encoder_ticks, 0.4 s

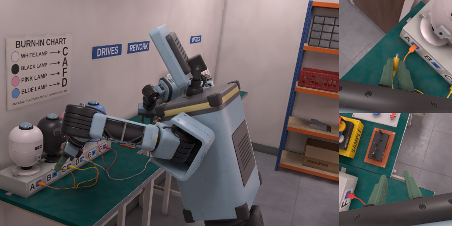R joints 134 63 -114 122 -108 94 -61, 457 -383 182, 21 -40 -89, -88 -47 0, 34. L joints 133 42 -122 115 -114 75 -72, 533 258 146, 43 26 -86, 51 -86 0, 11. Torso joints 444. Base. Camera -322 1352 807, 34 -90 -28, -92 -38 10
3569,2765,749,3434,820,3119,1358,34,3556,2528,664,3354,747,2902,1229,11,444,0,0,2048

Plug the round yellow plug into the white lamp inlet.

3569,2765,749,3434,821,3119,1358,34,3557,2527,683,3303,760,2802,1010,0,444,0,0,2048
